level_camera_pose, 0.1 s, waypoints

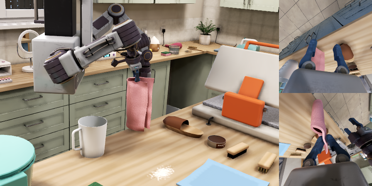R 10 405 1452, 20 94 29, -36 -21 91, 3. L 46 506 1616, 0 100 0, 100 0 3, 44. Base. Camera 671, 2 31 95, 100 -6 0
R502601613520594529464479591003 L512627654500600500600500503044 B500500500

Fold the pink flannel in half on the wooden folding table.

R503601613520594529464479591004 L512627654501600499600499502044 B520416629
